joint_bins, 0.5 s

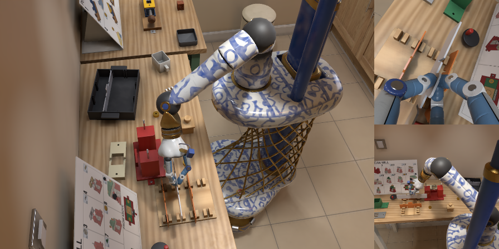R joints -63 44 -48 104 84 56 -21, 493 362 128, 10 56 -82, 99 -17 1, 0, tips 0 -9 146, 4 4 146, -5 4 145. Torso joints 576. Base. Camera 675 972 1183, -21 -60 -77, -95 33 1

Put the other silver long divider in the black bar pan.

127 80 97 176 97 136 110 56 128 128 128 128 128 128 128 128 128 128 128 128 128
